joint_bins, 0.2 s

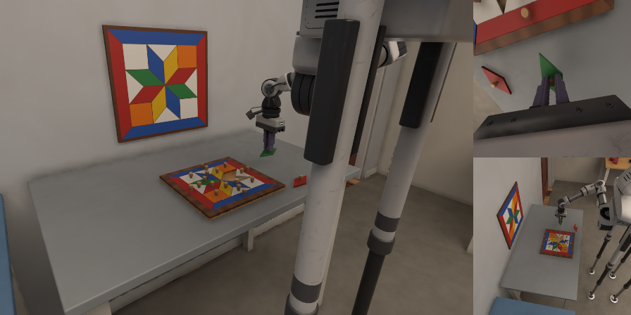R joints 86 106 -111 114 -83 66 -64, 608 -250 82, -1 -1 -100, 100 -5 -1, 12. Torso joints 646. Base. Camera -80 493 449, 70 -60 -38, -64 -77 3

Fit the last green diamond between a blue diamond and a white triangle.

121 132 128 152 121 122 192 0 128 128 128 128
